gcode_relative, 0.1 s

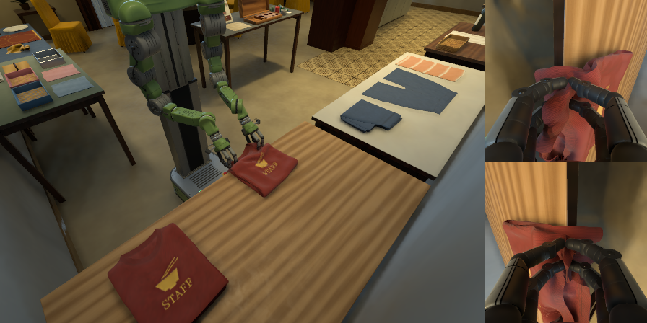R 524 -107 819, 67 0 -74, -74 0 -67, 0, tips 19 -8 144, 18 7 143, -18 8 144, -18 -8 143. L 532 92 820, 67 0 -74, 74 0 67, 0, tips 18 9 143, 18 -5 142, -18 -8 143, -18 9 143. Base. Camera 1178 -639 1694, -51 48 -71, 70 72 -2

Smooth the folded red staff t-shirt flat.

T1 G91 G1 X-3.1 Y0.2 Z-0.1
T2 G91 G1 X-2.1 Y0.5 Z-0.1
